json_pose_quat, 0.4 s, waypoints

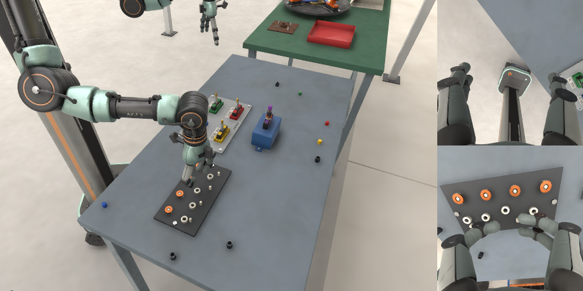R 437 -458 891, 0 0 -100, 56 83 0, 27, tips 0 -24 129, 12 20 131, -12 20 131. L 509 258 994, 0 0 -100, 31 -95 0, 126, tips 0 75 145, 12 -74 147, -12 -74 147. Base. Camera 461 -966 1512, 5 71 -70, 100 -7 0
{"right": {"position": [0.437, -0.458, 0.891], "rotation": [0.000, -0.292, -0.956, 0.000], "gripper": 0.027, "thumb": [0.000, -0.024, 0.129], "index": [0.012, 0.020, 0.131], "middle": [-0.012, 0.020, 0.131]}, "left": {"position": [0.509, 0.258, 0.994], "rotation": [0.000, 0.987, 0.159, 0.002], "gripper": 0.126, "thumb": [0.000, 0.075, 0.145], "index": [0.012, -0.074, 0.147], "middle": [-0.012, -0.074, 0.147]}, "base": [0.000, 0.000, 0.000]}

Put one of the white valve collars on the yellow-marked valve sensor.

{"right": {"position": [0.408, -0.525, 0.878], "rotation": [0.002, -0.019, -1.000, -0.001], "gripper": 0.022, "thumb": [0.000, -0.021, 0.129], "index": [0.012, 0.020, 0.130], "middle": [-0.012, 0.020, 0.130]}}
